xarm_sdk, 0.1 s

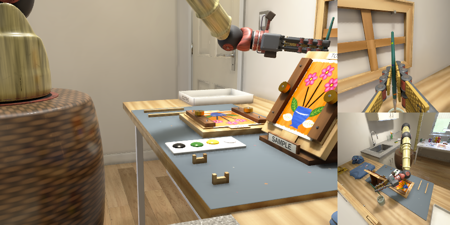R 897 -84 253, 67 -74 -12, -74 -67 0, 8. Base. Camera -35 -666 270, 53 82 -21, 84 -54 -1
arm.set_servo_cartesian([897.0, -83.5, 252.9, -177.7, -83.1, -50.2])
arm.set_gripper_position(54)
base.move(0.0, 0.0, 0.0)

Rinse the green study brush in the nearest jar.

arm.set_servo_cartesian([899.3, -87.9, 231.8, -177.6, -83.4, -50.2])
arm.set_gripper_position(2)
